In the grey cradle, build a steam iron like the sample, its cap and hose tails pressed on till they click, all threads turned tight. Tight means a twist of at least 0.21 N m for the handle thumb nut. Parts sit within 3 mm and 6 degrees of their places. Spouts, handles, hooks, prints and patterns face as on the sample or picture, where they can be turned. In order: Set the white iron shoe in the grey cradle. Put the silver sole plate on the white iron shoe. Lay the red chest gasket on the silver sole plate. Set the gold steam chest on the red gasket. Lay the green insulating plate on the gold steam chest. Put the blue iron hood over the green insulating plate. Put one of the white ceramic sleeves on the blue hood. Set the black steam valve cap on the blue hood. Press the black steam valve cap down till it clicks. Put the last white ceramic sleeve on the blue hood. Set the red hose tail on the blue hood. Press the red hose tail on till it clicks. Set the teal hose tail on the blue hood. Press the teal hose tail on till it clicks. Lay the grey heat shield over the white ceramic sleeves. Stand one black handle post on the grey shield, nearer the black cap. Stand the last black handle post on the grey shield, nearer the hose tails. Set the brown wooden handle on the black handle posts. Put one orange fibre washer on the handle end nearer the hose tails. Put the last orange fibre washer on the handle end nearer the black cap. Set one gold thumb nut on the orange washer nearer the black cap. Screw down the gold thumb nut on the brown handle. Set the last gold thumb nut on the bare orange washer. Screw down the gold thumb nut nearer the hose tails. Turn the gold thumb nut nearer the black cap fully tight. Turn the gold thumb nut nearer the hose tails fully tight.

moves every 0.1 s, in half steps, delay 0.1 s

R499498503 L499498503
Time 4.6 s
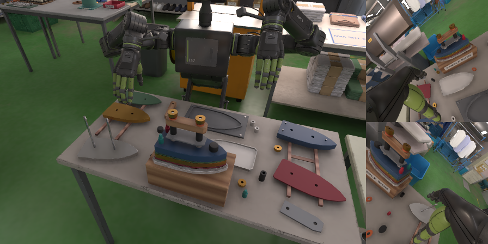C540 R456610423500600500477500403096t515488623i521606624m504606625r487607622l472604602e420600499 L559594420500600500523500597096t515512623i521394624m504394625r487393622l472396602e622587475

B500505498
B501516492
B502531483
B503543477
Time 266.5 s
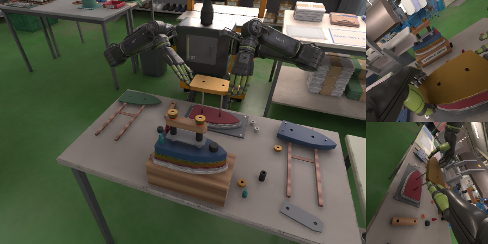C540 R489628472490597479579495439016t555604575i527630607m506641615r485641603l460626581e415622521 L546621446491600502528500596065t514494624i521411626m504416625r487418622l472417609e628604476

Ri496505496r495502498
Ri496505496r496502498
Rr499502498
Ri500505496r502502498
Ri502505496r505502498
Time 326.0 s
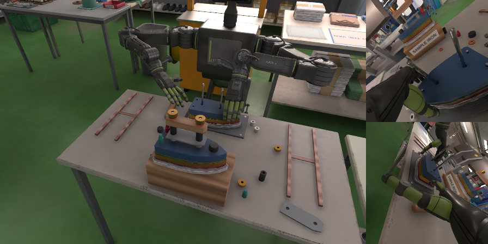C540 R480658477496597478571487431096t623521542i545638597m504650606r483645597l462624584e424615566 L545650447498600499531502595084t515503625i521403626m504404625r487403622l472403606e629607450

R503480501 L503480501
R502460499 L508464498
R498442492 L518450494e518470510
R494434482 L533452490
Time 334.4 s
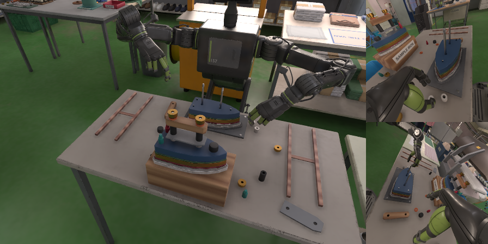C540 R473611459504600503572499431096t515488623i524604625m506606625r490540566l479539560e431597535 L573650433486593534592500538040t515481624i524426626m506426625r490459566l478460560e662617470

L506502499503510501500
L504502500502506499500
hold
hold
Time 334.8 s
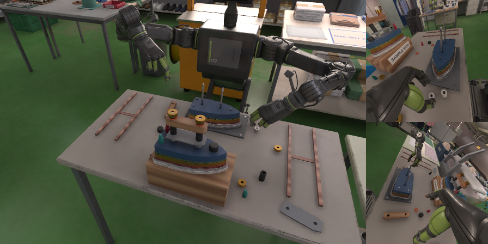C540 R473611459504600503572499431096t515488623i524604625m506606625r490540566l479539560e430597535 L575651432488592537595501530040t515481624i524426626m506426625r490459566l478460560e661618468

hold
hold
hold
hold
hold
hold
R499498503
L499498503
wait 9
L499510503t500498500i500502500m500502500
L499526503499500503500t500496500r500500499l501500499
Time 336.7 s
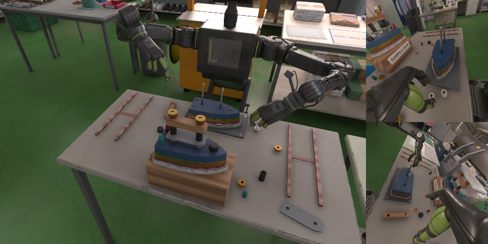C540 R472611459504600503572499431096t515488623i524604625m506606625r490540566l479539560e430597535 L575651432488592537596501530040t515481624i524426626m506426625r490459566l478460560e661618468

L501536502t500499500i500501500m500501500l501500500
L501538502i500501500e501506502
L501532502t500501500e500502500
L499522503
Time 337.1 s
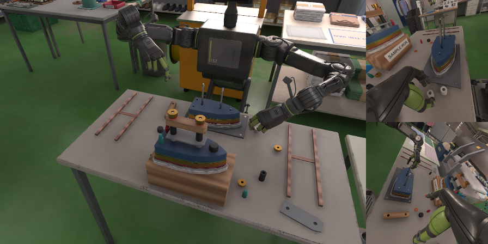C540 R472611459504600503572499431096t515488623i524604625m506606625r490540566l479539560e430597535 L575658432487592537596502530036t515479624i524427626m506428625r490459566l479460560e661620469

L499512503
L501506502
hold
hold
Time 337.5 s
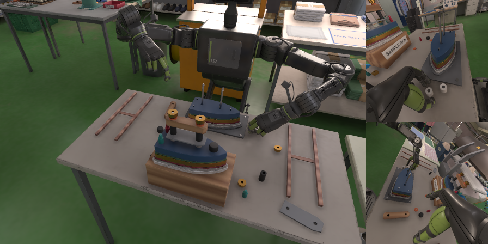C540 R472611459504600502572499431096t515488623i524604625m506606625r490540566l479539560e431597535 L575662432487592537596502530036t515479624i524428626m506427625r490459566l479460560e661621469

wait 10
Lt500495500i500505500m500505500
hold
Lt500495500i500506500m500505500
Lt500496500i500506500m500505500
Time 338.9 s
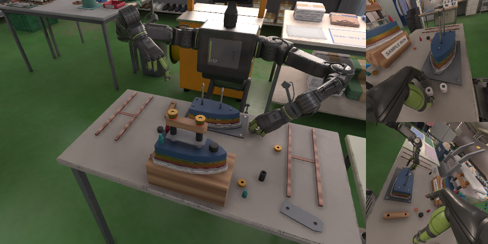C540 R472611459504600503572499431096t515488623i524604625m506606625r490540566l479539560e431597535 L575662432487592537595502530028t515475624i524432626m506432625r490459566l479460560e662621469

Lt500496500i500506500m500505500
Lt500496500i500506500m500505500
Lt500495500i500506500m500505500
Lt500496500i500506500m500505500
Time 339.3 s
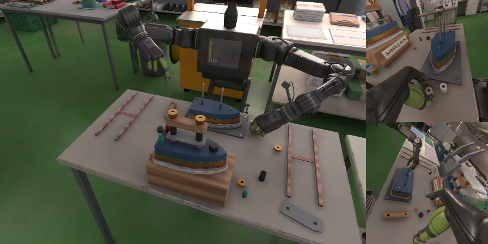C540 R472611459504600503572499431096t515488623i524604625m506606625r490540566l479539560e431597535 L575662432487592537595502530017t515471624i524439626m506438625r490459566l479460560e662621469

Lt500501500i500501500m500505500
hold
Lt500492498i499505499m500502499l500500499
Lt501483495i499508497m500503497r500500497l500500497
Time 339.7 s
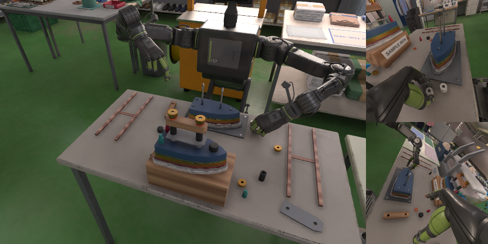C540 R472611459504600503572499431096t515488623i524604625m506606625r490540566l479539560e431597535 L575662432487592537595502530015t515472625i524441626m506442626r490459566l479460560e662621469

hold
Lt502486496i498508497m500505497r500500497
Lr500500497l501500498
Lm499506498l501499498
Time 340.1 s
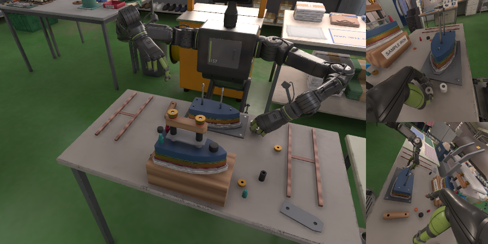C540 R472611459504600503572499431096t515488623i524604625m506606625r490540566l479539560e431597535 L575662432487592537595502530012t515468624i524442626m507441625r490460562l479460557e662621469

Li498509497r500500497l501499498
Lt502486496r500500497l500500498
Ll500500498
Lt502485496r500499497l500500498
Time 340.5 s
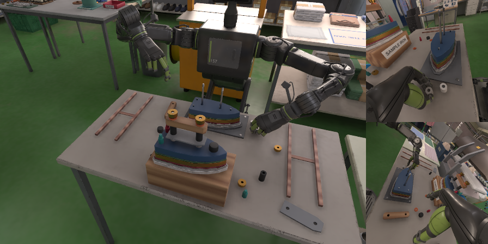C540 R472611459504600503572499431096t515488623i524604625m506606625r490540566l479539560e431597535 L575662432487592537595502530012t515469624i524442626m506441625r490460559l479460554e662621469

Li498510497l500499498
hold
Lt503485495m500506497r499499499l500499499
Lt503484495i498510496l500499499
Lr499499499
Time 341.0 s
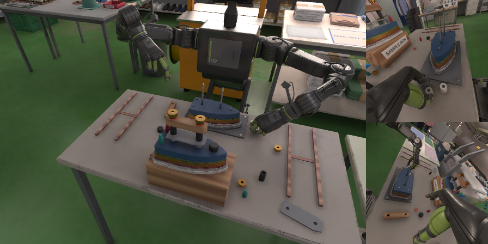C540 R472611459504600503572499431096t515488623i524604625m506606625r490540566l479539560e431597535 L575662432487592537595502530012t515469624i524442626m506441625r490459557l478459552e662621469

hold
Lt502483495i498511496m500507497r500499500
Lr500499500
hold
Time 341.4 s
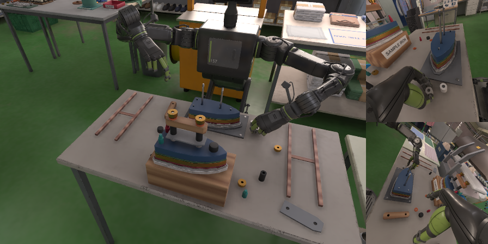C540 R472611459504600503572499431096t515488623i524604625m506606625r490540566l479539560e431597535 L575662432487592537595502530012t515468624i524442626m506441625r490458556l478458551e662621469

Lt503482494
hold
L499488503
L499474503
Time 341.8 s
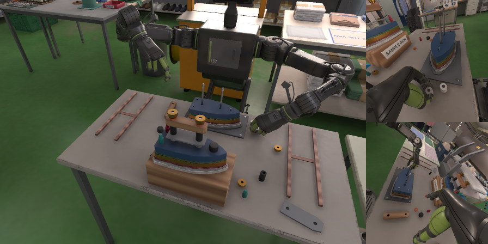C540 R472611459504600503572499431096t515488623i524604625m506606625r490540566l479539560e431597535 L575662432487592537595502530012t515468624i524442626m507441625r490457556l478458551e662621469

L495450503
L490428506
L475414512
L455410522
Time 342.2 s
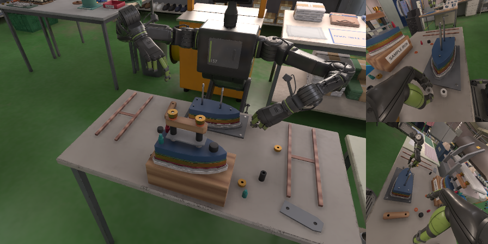C540 R472611459503600503572499431096t515488623i524604625m506606625r490540566l479539560e431597535 L574653433487592537595502530012t515468624i524442626m507441625r490457556l478458551e661618469

Re500498500 L440412528e467468471
L432416530500498500500e461462469
L430418531500496500500
L429420532
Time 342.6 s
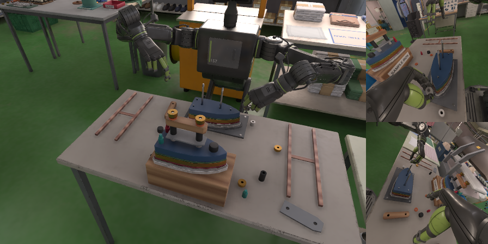C540 R472611459503600503572499431096t515488623i524604625m506606625r490540566l479539560e431597535 L562634438487592537595502530012t515468624i524442626m507441625r490457556l478458551e654612463

L429418532500498500500
L430420531500498500500
L435428531499498503500
L438442529499496503500
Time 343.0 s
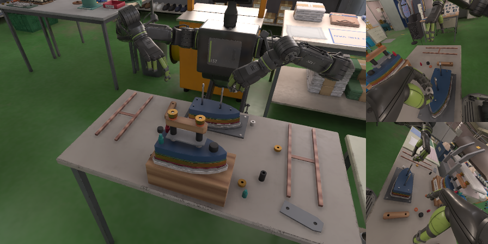C540 R472611459503600503572499431096t515488623i524604625m506606625r490540566l479539560e431597535 L546617445487592537595501532012t515468624i524442626m507441625r490457556l478458551e642604456

L458468522
L479500512e489490497
L496516505
L503512501
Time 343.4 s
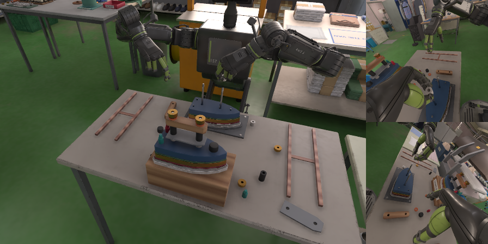C540 R472611459504600502572499431096t515488623i524604625m506606625r490540566l479539560e430597536 L536610449485592537594502533012t515468624i524442626m507441625r490457556l478458551e635598454

L503506501
hold
L501498502
hold
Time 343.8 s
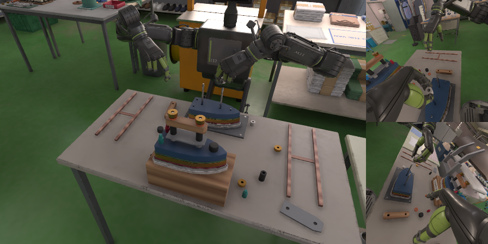C540 R472611459504600503572499431096t515488623i524604625m506606625r490540566l479539560e430597536 L537612449485592537594502533012t515468624i524442626m507441625r490457556l478458551e635599454

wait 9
Lt504483495i498512496
hold
hold
hold
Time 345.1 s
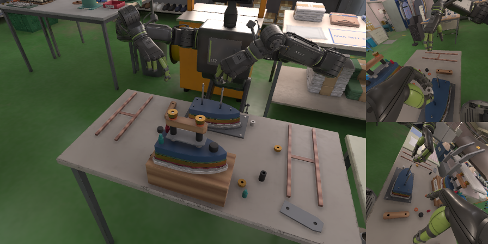C540 R472611459504600503572499431096t515488623i524604625m506606625r490540566l479539560e430597536 L537612449485592537594502533012t516469624i525442626m507441625r490457556l478458551e635599454

hold
hold
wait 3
L501500502
L501512502
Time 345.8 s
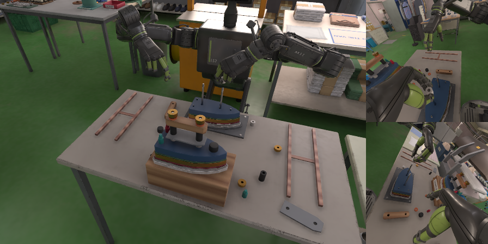C540 R472611459504600503572499431096t515488623i524604625m506606625r490540566l479539560e430597536 L537612449485592537594502533012t516469624i525442626m507442625r490457556l478458551e635599454

L503524501497500499500
L503524501
L504520502
L501516502
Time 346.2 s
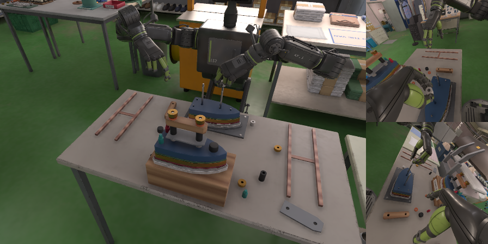C540 R472611459504600503572499431096t515488623i524604625m506606625r490540566l479539560e430597536 L537616449485592536594502533012t516469624i525442626m507442625r490457556l478458551e636601454

L501514502
L501508502
hold
L501500502
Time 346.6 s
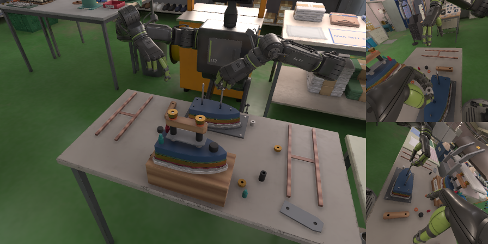C540 R472611459504600503572499431096t515488623i524604625m506606625r490540566l479539560e430597536 L537619449485592536594502533012t516469624i525442626m507441625r490457556l478458551e637603454

hold
hold
Lt502482494i497512495m499506498
hold
hold
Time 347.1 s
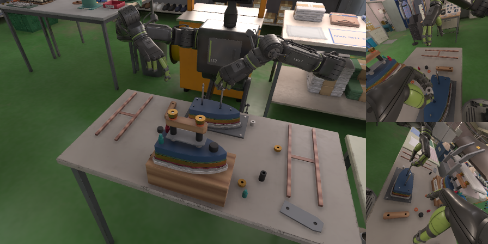C540 R472611459504600503572499431096t515488623i524604625m506606625r490540566l479539560e430597536 L537619449485592536594502533012t516469624i525442626m506442625r490457556l478458551e637603454

hold
hold
hold
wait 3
L501510502
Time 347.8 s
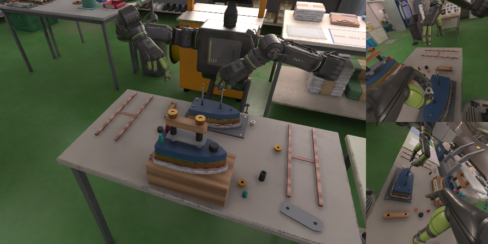C540 R472611459504600503572499431096t515488623i524604625m506606625r490540566l479539560e430597536 L537619449485592536594502533011t515469624i525442626m506442625r490457556l478458551e637603454

L501524502
L501538502
L501548502
L501546502
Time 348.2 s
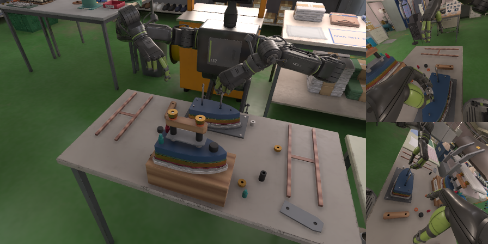C540 R472611459504600502572499431096t515488623i524604625m506606625r490540566l479539560e430597536 L537626449485592536594502533011t515469624i525442626m506442625r490457556l478458551e638605454

L501546502
L502546503e509514504
L502546503
L501538502
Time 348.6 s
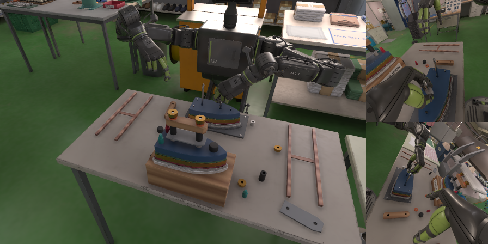C540 R472611459504600502572499431096t515488623i524604625m506606625r490540566l479539560e431597535 L537636449485592536594502533011t515469624i525442626m506442625r490457556l478458551e640610454

L501532502
L501524502
L501516502
L501508502
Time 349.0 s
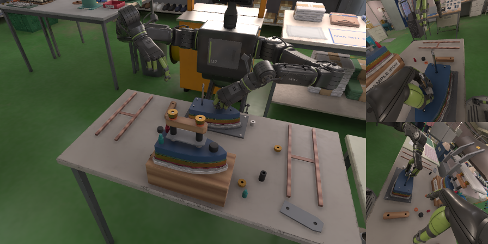C540 R472611459504600502572499431096t515488623i524604625m506606625r490540566l479539560e431597535 L537643449485592536594502533011t515469624i525442626m506442625r490457556l478458551e641613454

L501502502
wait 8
Lt503482494i496513495
Lt502491498i498507498m500503499
Lt499500500i501500500m500501500
Lt500502500i501498500m500498500
Lt500504500i500496500m500495500
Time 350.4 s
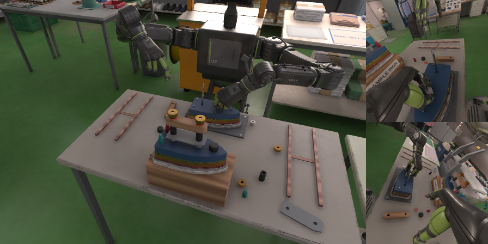C540 R472611459504600503572499431096t515488623i524604625m506606625r490540566l479539560e431597535 L537643449485592535594502533013t515470625i525441626m506441626r490457556l478458551e641613454

Lt500508500i500489500m500489500r500501502l500501501
Li499490499m500488500r501503503l501502505
Lt500502500i499494500m500488501r500502506l500501503
Li499499500m501492501r500501504l501501505
